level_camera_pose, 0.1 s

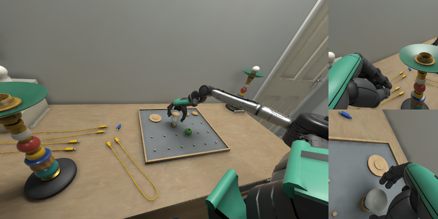R 126 390 520, 0 100 0, -85 0 52, 59, tips 15 10 124, 24 84 125, 7 84 125, -10 40 66, -21 39 60. L -457 153 125, 59 79 19, -1 25 -97, 0, tips 14 -43 124, 22 -51 126, 4 -52 125, -12 -51 122, -28 -53 109. Base. Head -41 24. Camera 470, 9 56 83, 99 -15 0
R532597380500600500415500552059t500500500i500500500m500500500r500500500l500500500 L386538281559579519499525403000t500500500i500500500m500500500r500500500l500500500 B500500500 E500500

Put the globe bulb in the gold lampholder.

R532600380500600500415500552059i500499499 Lt501498499i500503499r500499500
